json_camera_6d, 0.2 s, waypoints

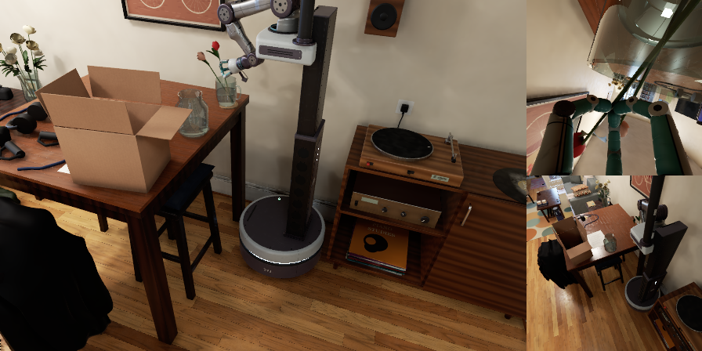R -211 -530 1803, -78 5 63, -58 32 -75, 2, tips 0 -11 111, 6 3 110, -5 3 110. Camera 1729, 3 -80 -59
{"arm": {"position": [-0.211, -0.530, 1.803], "rotation": [0.242, 0.946, 0.217, -0.583, 0.321, -0.747], "gripper": 0.002, "thumb": [0.000, -0.011, 0.111], "index": [0.006, 0.003, 0.110], "middle": [-0.005, 0.003, 0.110]}}

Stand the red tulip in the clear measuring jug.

{"arm": {"position": [-0.210, -0.529, 1.803], "rotation": [0.233, 0.947, 0.222, -0.584, 0.319, -0.746], "gripper": 0.000, "thumb": [0.000, -0.007, 0.109], "index": [0.003, 0.002, 0.108], "middle": [-0.002, 0.001, 0.108]}}
